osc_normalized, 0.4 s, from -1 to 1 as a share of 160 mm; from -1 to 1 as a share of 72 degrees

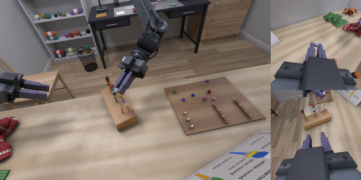R 211 -226 191, 6 85 -52, 100 -7 0, 30. L 291 31 178, 57 -73 -38, -81 -59 -8, 13. Base. Camera 648 17 512, -70 14 -70, 29 95 -10

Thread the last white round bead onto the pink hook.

[0.000, 0.000, 0.000, 0.000, 0.000, 0.000, 0.35, 0.010, -0.005, 0.001, 0.000, -0.001, -0.063, 1.00, 0.000, 0.000, 0.000]
